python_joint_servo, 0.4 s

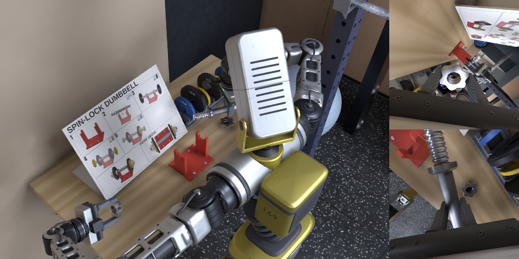R joints 96 61 -88 128 -84 94 3, 341 -219 142, 0 0 -100, 90 -44 0, 25. L joints 67 91 -94 95 -17 76 4, 327 326 106, 3 -94 -34, 47 -29 83, 51. Torso joints 421. Base. Camera -318 631 1228, 47 -48 -75, -71 -70 0
right.servo_j([1.670, 1.073, -1.543, 2.235, -1.464, 1.637, 0.056])
right.gripper.move(0.025)
left.servo_j([1.172, 1.591, -1.639, 1.657, -0.305, 1.324, 0.069])
left.gripper.move(0.051)
torso.move(0.421)
base.move(0.000, 0.000, 0.000)

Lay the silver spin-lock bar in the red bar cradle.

right.servo_j([1.674, 0.651, -1.546, 2.135, -1.452, 1.601, 0.059])
right.gripper.move(0.000)
left.servo_j([1.079, 1.590, -1.747, 1.844, 0.012, 1.277, -0.083])
left.gripper.move(0.041)
torso.move(0.420)
